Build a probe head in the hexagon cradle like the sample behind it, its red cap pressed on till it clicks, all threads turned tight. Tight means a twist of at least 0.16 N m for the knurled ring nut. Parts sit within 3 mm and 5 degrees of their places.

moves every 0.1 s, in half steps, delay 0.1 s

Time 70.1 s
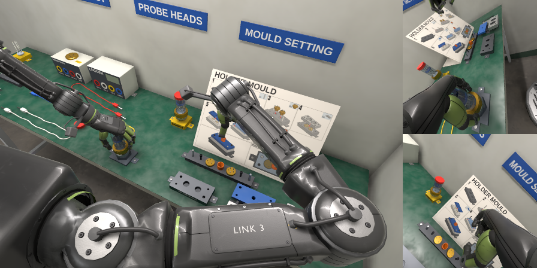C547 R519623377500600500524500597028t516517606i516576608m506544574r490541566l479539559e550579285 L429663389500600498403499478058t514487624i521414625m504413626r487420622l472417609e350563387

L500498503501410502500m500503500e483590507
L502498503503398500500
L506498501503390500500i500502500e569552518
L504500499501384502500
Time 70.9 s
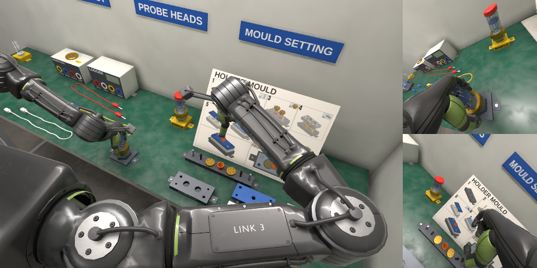C547 R519623377500600500524500597028t516517606i516576608m506544574r490541566l479539559e551579286 L430663390501600499525499403061t514491624i521415625m504415626r487414622l472412609e370594390

L497500500501392504500t501496500i500503500m500504500r500503500l500504500e575506492
L497498500500410503500t501495500i499500500m500505500r500510500l500506500e556494493
L497498500500432503500i500499500m500505500r500505500e543480495
L498498501500462500500t500496500m500506500r500505500l500505500
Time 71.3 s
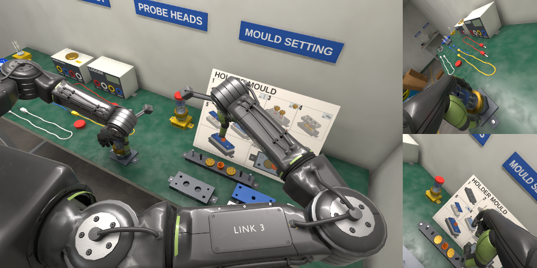C547 R519623377500600500524500597028t516517606i516576608m506544574r490541566l479539559e550579286 L430663390500600499580500440057t515488624i521416625m504418626r487418622l472416609e380594389

L498498501500486500500t500496500m500500499r500503500l500504500
Lt500496500
Lt500499500i500501500m500502499r500501500l501500500
L499498498500502500500t500494500i500504500m500505500
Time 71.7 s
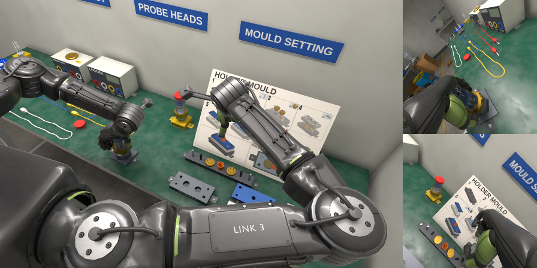C547 R518623377500600500524500597028t516517606i516576608m506544574r490541566l479539559e550579286 L430663391499600499589500455053t515485624i521415625m504418625r487424622l472422609e383593389

L499498498500520500500t500489499i500507500m500506500
L499498498500542500500t500487498i500507500m500506499e491478504
L496498498500568497500t500486498i500507500m500508499r500501500l500502500
L496498498500590497500i500508500m500509499
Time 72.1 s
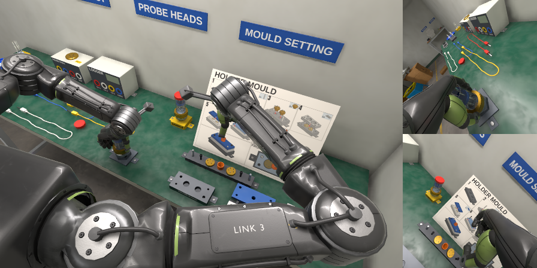C547 R519623377500600500524500597028t516517606i516576608m506544574r490541566l479539559e550579286 L430663391499600499578500437050t515483624i521417626m504419626r487424622l473421609e382591389

L498498497500602500500e457462508
L498500497500606500500i500507499
L498500497502608499500e432454504
L498498497502608499500
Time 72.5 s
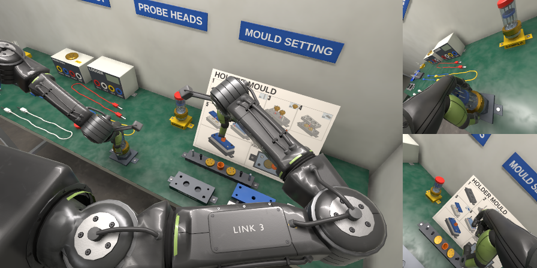C547 R518623377500600500524500597028t516517606i516576608m506544574r490541566l479539559e550579286 L429663391499600500512500401049t515483624i521418626m503420626r488424622l473423609e372583391

L498498497499606498500
L497500495497606500500e396498487
L497500495499606498500e403502483
L495500496499604498500
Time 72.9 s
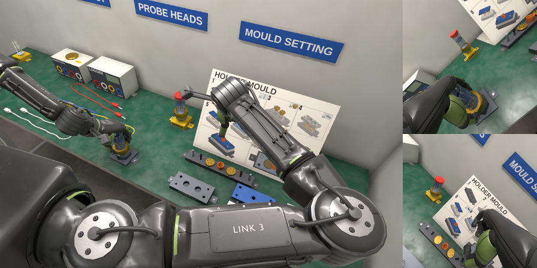C547 R519623377500600500524500597028t516517606i516576608m506544574r490541566l479539559e550579286 L429663391498600501437499423049t515483624i521418625m503420626r488424622l473423609e353577390

L495500496499580498500
L497500495499548498500
L499500496500528500500
L498500497498522501500
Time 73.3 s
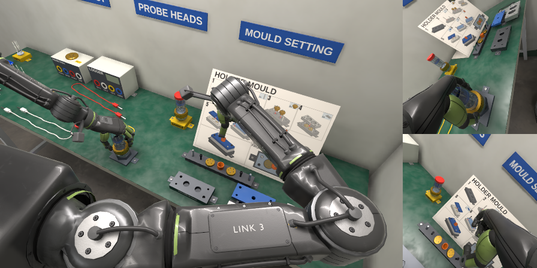C547 R519623377500600500524500597028t516517606i516576608m506544574r490541566l479539559e551579285 L429663391500600502407501464049t515483625i521418625m503420626r488424622l473423609e345571387

L497500495497522500500
L498502497497522500500e517480500
L498502497498522501500
L497502495498522501500e533470499
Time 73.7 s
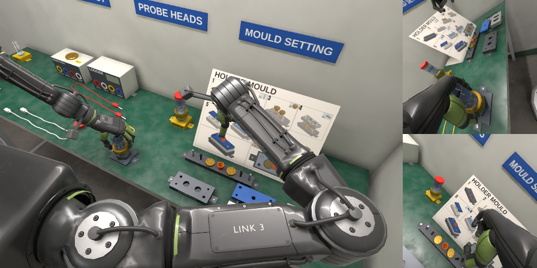C547 R519623377500600500524500597028t516517606i516576608m506544574r490541566l479539559e551579285 L429663391500600501402501481049t515483625i521418625m503420626r488424622l473423609e348566387

L497502495498522501500e533474499
L498500497498518501500e524484500
L498500497500510500500
hold
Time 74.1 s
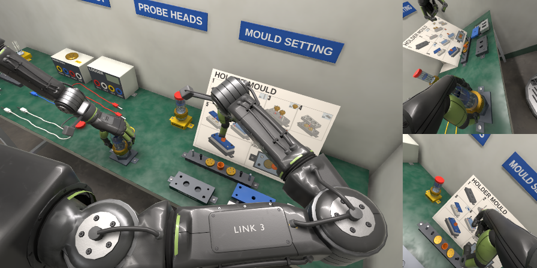C547 R519623377500600500524500597028t516517606i516576608m506544574r490541566l479539559e551579285 L429663391501600502400501496049t515483625i521418625m503420626r488424622l473423609e353561386

hold
hold
hold
L499502491497488502500t500492499i500504500m501505499
L498502494498474501500t500499500i500501500m500501500
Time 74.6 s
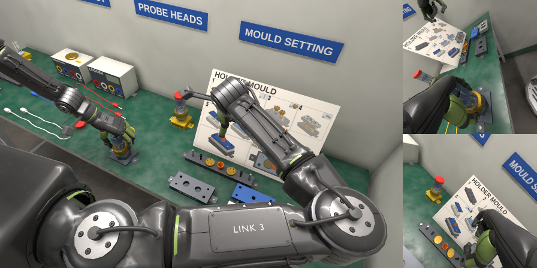C547 R519623377500600500524500597028t516517606i516576608m506544574r490541566l479539559e550579285 L429663391500600502400500496049t515483625i521418625m503420626r488424622l473423609e349565387

L495502496500464500500t501501500i500498500m500498500r500498500l500498500
L498502497498446501500t502503500i500496500m500496500r500496500l500496500
L499502498498426501500t502508500i500494500m500495500r500490500l500490500
L498500501500408500500m501497500l500492500e503576500
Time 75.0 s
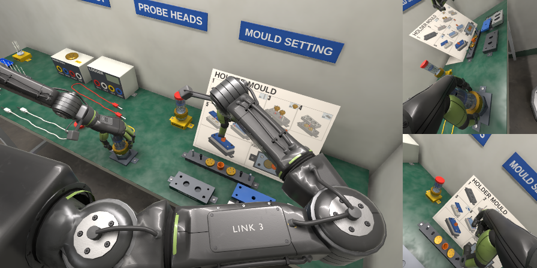C547 R518623377500600500524500597028t516517606i516576608m506544574r490541566l479539559e550579285 L429663390499600501404500471054t514485624i521416625m503416626r487423622l473421609e339580386

L501498502500396500500i500499500m501499499
L503496500500392500500t500501500i500503500m501501499e572554516
L503498500500392500500i500504500m500502500
L503498498501390502500e601538515
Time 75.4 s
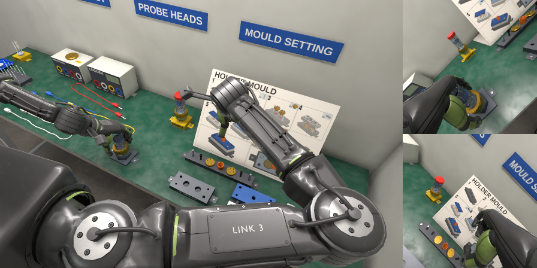C547 R518623377500600500524500597028t516517606i516576608m506544574r490541566l479539559e550579286 L429664390499600500448499414064t515492625i521413625m504414625r487414622l473413609e345594388

L500500497501392502500m500501500e608530508
L502500499501394502500e599524502
L500500497498398501500i500501500m500501500r500501500l500501500e592492502
L500498497500414503500t500491500i500505500m500505500r500510500l500505500e580466503
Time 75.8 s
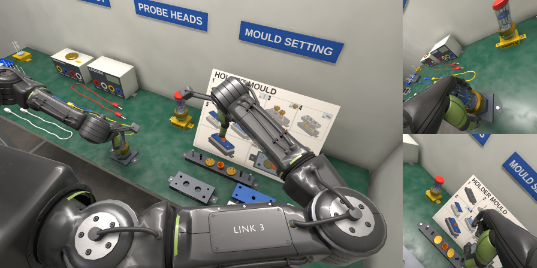C547 R519623377500600500524500597028t516517606i516576608m506544574r490541566l479539559e550579286 L429664391500600499526500403061t515491625i521415625m504415625r487414622l473413609e365601389

L500496500501436502500i500501500e560470499
L497498500501460502500t500496500m500505500r500505500l500505500
L496498498500482500500t500501500m500499500r500502500l500505500
Lt501497500i500505500m500501500l500503500
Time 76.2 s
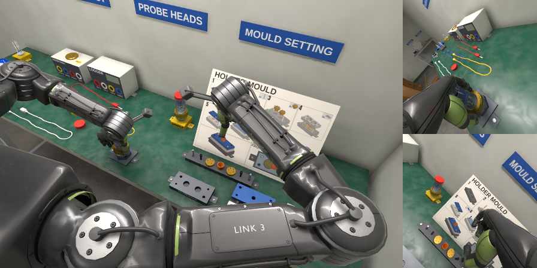C547 R519623377500600500524500597028t516517606i516576608m506544574r490541566l479539559e550579286 L430664391499600500569500428052t515485625i521416625m504419625r487423622l473418609e378597389

Lt501490499i500507500m500503500
Lt501486498i499509500m500505499
L499498498500516500500r500499500
L499498498500538500500t501486498i499510499m500505499r500501500l500502500
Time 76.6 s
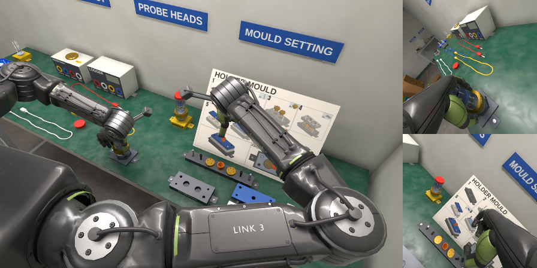C547 R518623377500600500524500597028t516517606i516576608m506544574r490541566l479539559e550579286 L430664391500600499570500429050t515483624i521418626m504419626r487424622l473421609e378597389

L499498498500564500500e473470507
L498498497499586498500
L498496497499600498500e434456507
L498496497499606498500
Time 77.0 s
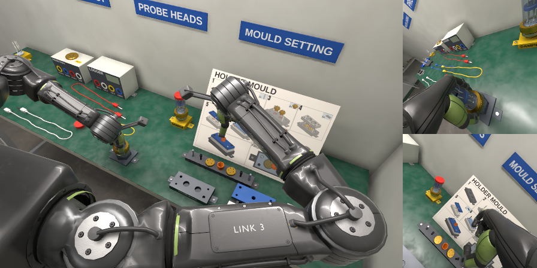C547 R519623377500600500524500597028t516517606i516576608m506544574r490541566l479539559e550579286 L429664391499600499533500406049t515483624i520418625m503419625r488425622l473423609e371591391

L498496497502608499500e414458496
L497496495500608497500
L497496495499606498500e416452485
L495498496499608498500
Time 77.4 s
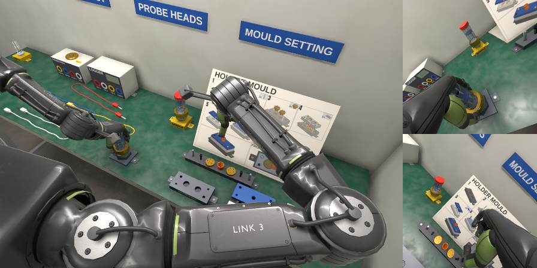C547 R519623377500600500524500597028t516517606i516576608m506544574r490541566l479539559e550579285 L429664390499600500455500411049t515483624i520417625m503419625r488425622l473423609e353582390

L495498496498602501500e474436487
L495498496497594500500
L497498495497582500500e554416494
L495498496497556500500e555438495
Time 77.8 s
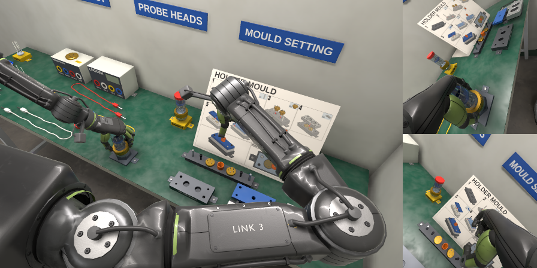C547 R519623377500600500524500597028t516517606i516576608m506544574r490541566l479539559e551579285 L429664390499600501406499467049t514482624i520417625m503419625r488425622l473423609e347569387

L499496498499528498500e535468498
L499496498499510498500e519488499
hold
L498498497500500500500
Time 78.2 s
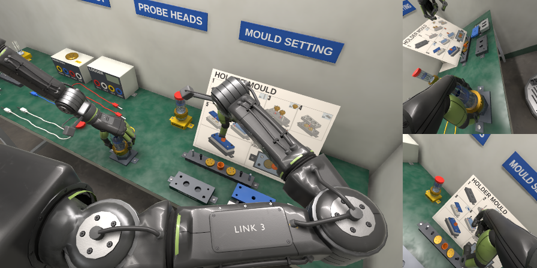C547 R519623377500600500524500597028t516517606i516576608m506544574r490541566l479539559e551579285 L429664391500600501400500495049t514482625i520417625m503419625r488425622l473423609e354561386

L499498496
Lt500488498i501511499m501506499
hold
hold
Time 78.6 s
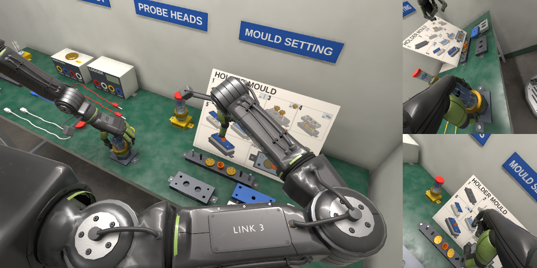C547 R519623377500600500524500597028t516517606i516576608m506544574r490541566l479539559e550579285 L429664391500600501400500495049t515482625i521417625m503419625r488425622l473423609e353561387

hold
L500498490498486501500t500492499i500507500m500504500
L500498493498472501500t500498500i500501500m500501500
L495498496500460500500t502501500i500497500m500498500r500498500l500498500
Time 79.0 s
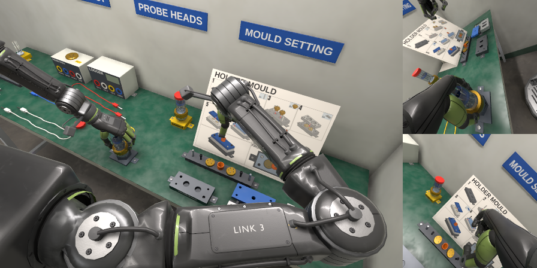C547 R519623377500600500524500597028t516517606i516576608m506544574r490541566l479539559e551579285 L429664390500600500401500488050t511484624i522418626m503419625r488425622l473423609e345571387

L497498495500442500500t503503500i500495500m500496500r500496500l500496500
L499498498500422500500t502508500i500494500m500495500r500492500l500491500
L500498503501406502500t501507500i500497500m500496500r500491500l501495500e512572504
L500498503501396502500t501505500i499502500l501497500
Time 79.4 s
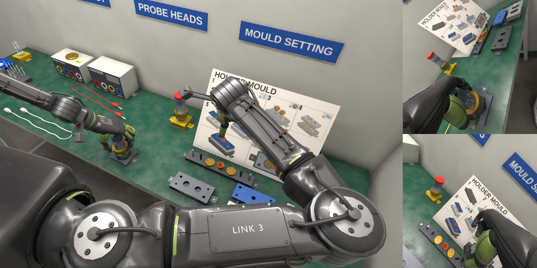C547 R518623377500600500524500597028t516517606i516576608m506544574r490541566l479539559e551579285 L429664390499600500412499452058t514487624i522413626m503414626r487420622l472418609e338585386

L503498500502392499500m501500500l500497500e573548517
L503500498502390499500t501500500m501503500
L503498498501390502500e604536513
L500500497500392503500m500502500e604530506
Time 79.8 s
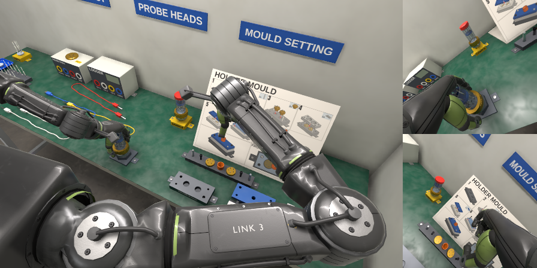C547 R519623377500600500524500597028t516517606i516576608m506544574r490541566l479539559e550579286 L429664390500600499473499404063t515492624i521415626m504413626r487414622l473413609e352597389

L502500499501394502500r500501500e600506503
L499500498500400503500t500497500i500503500m500504500r500503500l500503500e594474502
L500496500501418502500t500495500i500499500m500505500r500510500l500505500e575474499
L500498500501438502500i500499500m500505500r500505500
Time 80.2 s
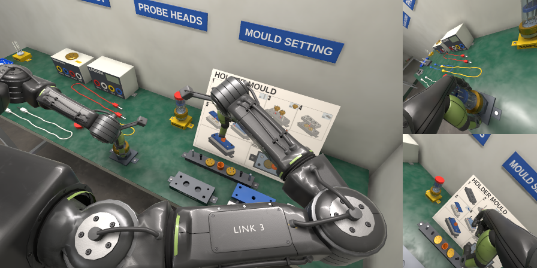C547 R519623377500600500524500597028t516517606i516576608m506544574r490541566l479539559e550579286 L430664390500600499556500417059t515490624i521415626m504417626r487416622l473415609e376597390

L497498500500464500500t500496500i500499500m500500499r500505499l500504500
Lt500496500i500499500r500503499l500504500
Lt500496500l500504500
L499498498t500501500r500498500l500499500
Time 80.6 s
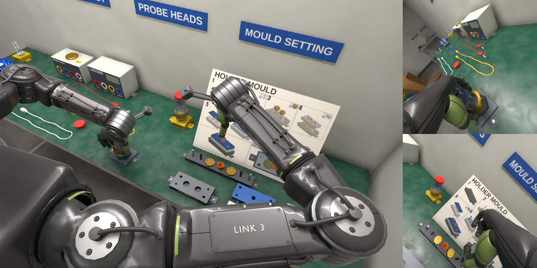C547 R519623377500600500524500597028t516517606i516576608m506544574r490541566l479539559e550579286 L430664391500600500573500431055t515485624i521414626m504417625r487423621l473419609e378598389

Lt500496499i500503500m500502500
Lt500490499i500506500m500504500e499508498
Lt501487498i500508500m500505500e497524495
Le495532493
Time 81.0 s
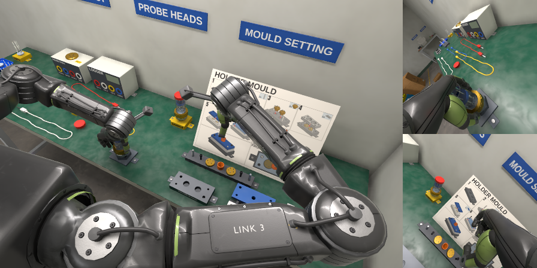C547 R519623377500600500524500597028t516517606i516576608m506544574r490541566l479539559e550579286 L430664390500600500573500431051t515483624i521415626m504417625r487421621l473419609e378599389

L497498500500516500500t501487498i500508499m500507499r500502500l500502500
L498498497500538500500
L498498497500566500500t500487498l500502500
L498498497499588498500
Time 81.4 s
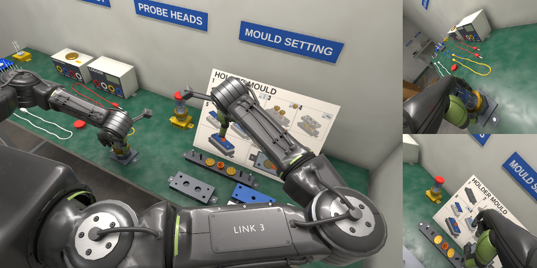C547 R519623377500600500524500597028t516517606i516576608m506544574r490541566l479539559e550579286 L430664390499600500558500418049t516481624i521416625m504418625r487423621l473420609e373600389

L498496497499602498500e431454509
L498496497502606499500
L498496497502606499500e408456498
L496496498499608498500
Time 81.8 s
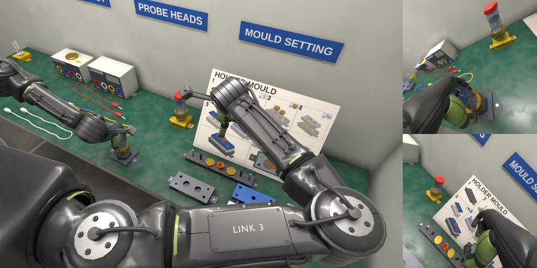C547 R518623377500600500524500597028t516517606i516576608m506544574r490541566l479539559e550579286 L429664390499600500495500400049t515482624i521416625m504418625r487423621l473421609e361593390

L496496498499608498500e415454484
L495496496499608498500
L497498495499602498500
L497498495497588500500e504426495
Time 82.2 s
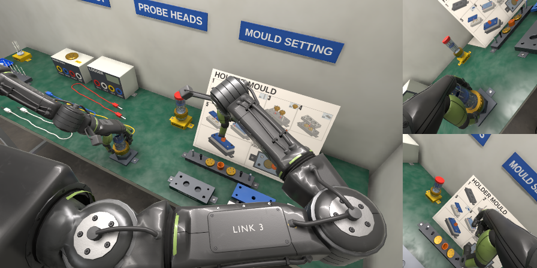C547 R519623377500600500524500597028t516517606i516576608m506544574r490541566l479539559e551579285 L429664390499600500419499442049t515481624i521416625m504418625r487423621l473421609e341580387

L497498495497578500500
L499498496499552498500
L499496498499528498500t503488498i499508500
L498498497498518501500e540464499
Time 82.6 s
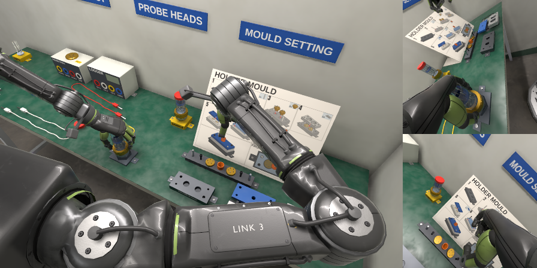C547 R519623377500600500524500597028t516517606i516576608m506544574r490541566l479539559e551579285 L429664390499600500401499484049t514481624i521416625m503418625r487423621l473421609e348566387

L498498497498514501500e522482500
L500498497502514499500
L502500496502514499500
L499498496500514500500
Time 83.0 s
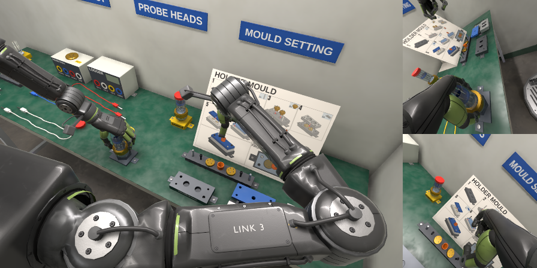C547 R519623377500600500524500597028t516517606i516576608m506544574r490541566l479539559e551579285 L429663391499600500400499496049t516482624i521416625m503418625r487423621l473421609e354561387

L498496497500516500500
L498498497500516500500e461554500
L498498497499516498500
L498498497499516498500t500486497
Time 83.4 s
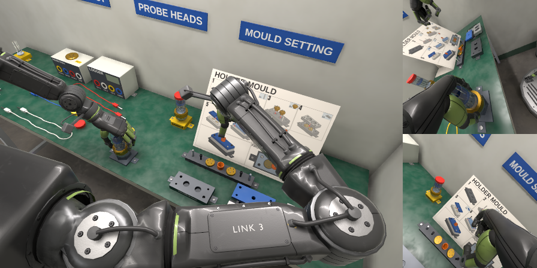C547 R518623377500600500524500597028t516517606i516576608m506544574r490541566l479539559e550579285 L429663391499600501400499507049t516482624i521417626m503419625r487423621l473421609e345571387

L498496497500516500500
L498496497500514500500e490530500
L498498497500516500500
Re500500503 L499498498500538500500e494560499
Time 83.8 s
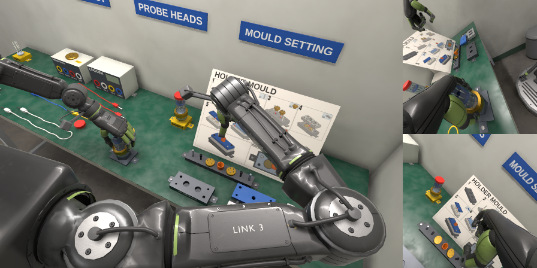C547 R519623377500600500524500597028t516517606i516576608m506544574r490541566l479539559e550579285 L429663391499600500402499519049t515482624i521417626m503419625r487423621l473421609e342579387

L499498498500566500500e508584501
L499496498499586498500
L500496500499600498500
L502496499500606500500
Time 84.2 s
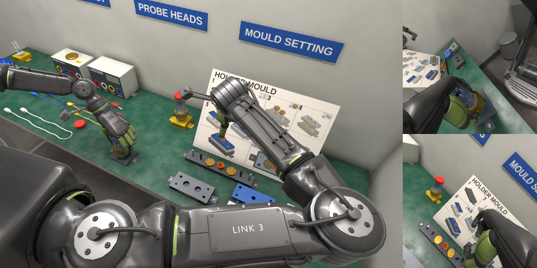C547 R518623377500600500524500597028t516517606i516576608m506544574r490541566l479539559e551579285 L429663391499600501419499559049t515482624i521417626m503419625r487423621l473421609e344592388

L503496498500608500500e606508516
L503496498500610500500
L502494496500610500500t499486498i500506499m501505499e604492503
L502494496500608500500e598482497
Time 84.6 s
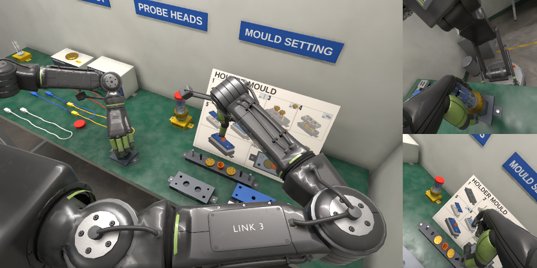C547 R519623377500600500524500597028t516517606i516576608m506544574r490541566l479539559e550579285 L429663392500600500486500599049t516483624i521418626m503419625r487423621l473421609e364596390

L502494496501608502500
L500496497501608502500e578484489
L502496499501606502500
L502496499503598500500t499491499i500503500m500502500
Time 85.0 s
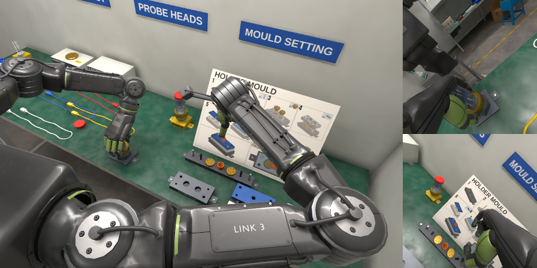C547 R519623377500600500524500597028t516517606i516576608m506544574r490541566l479539559e551579285 L430663391501600499569500573049t516483624i521418625m504420625r487423621l473421609e385592389

L500496497503580500500t500499500i500501500m500501500e527480493
L499496498503554500500t500503500i500499500m500499500r500498500l500498500
L498496501502526499500t499505500i500497500m500497500r500496500l500496500
Lt499505500i500496500m500495500r500495500l500495500
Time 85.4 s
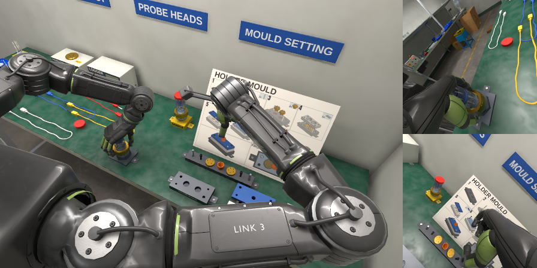C547 R519623377500600500524500597028t516517606i516576608m506544574r490541566l479539559e550579285 L431663390500600499595500532051t517484624i521416625m504419625r487423621l473421609e388589388

Lm500497500r500496500l500496500
L498498501501500502500t500504500i500501500r500496500l500496500
L497498500t500503500r500497500
hold
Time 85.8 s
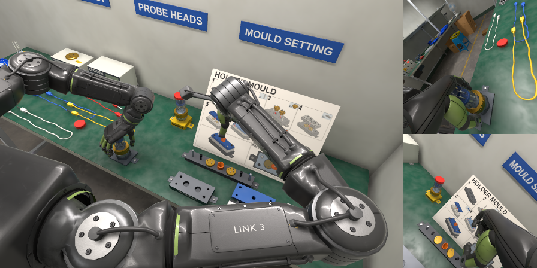C547 R519623377500600500524500597028t516517606i516576608m506544574r490541566l479539559e550579286 L431663391500600499596500529060t516489624i521413625m504415625r487417621l472414609e389589388

L497498500502492499500t499501500r500499500
L498498501502470499500
L497500502500444500500e491510501
L495500503500418500500
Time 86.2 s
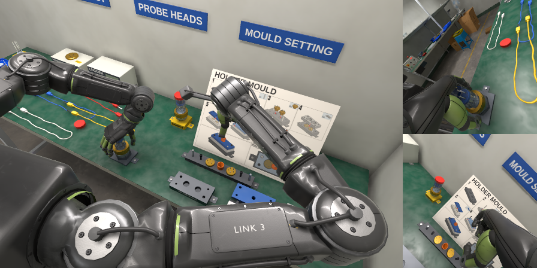C547 R519623377500600500524500597028t516517606i516576608m506544574r490541566l479539559e550579286 L431663391500600500590500543061t515491624i521415625m504415625r487415621l472413609e387590388

L495500503500398500500
L494500502499388498500e439518511
L493500500502386499500
L493498500502386499500e411504509
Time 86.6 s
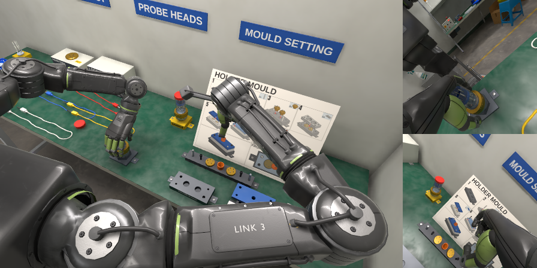C547 R519623377500600500524500597028t516517606i516576608m506544574r490541566l479539559e550579286 L430663392500600500535500594061t515491624i521415625m504415625r487415621l472413609e375594390

L493498500500384500500
L493498500499384498500e394498496
L494498499500386497500
L493498497502384499500e401480484
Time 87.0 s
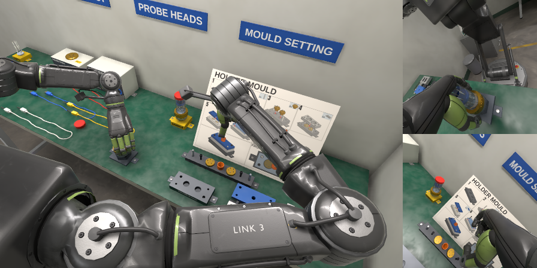C547 R519623377500600500524500597028t516517606i516576608m506544574r490541566l479539559e551579285 L429663392500600500450500587061t515491624i521415625m504415625r487415621l472413609e352593389

L494498495502394499500
L497496495500418497500i499501500
L499496496500438497500e473466492
L498500497500446500500e496446498
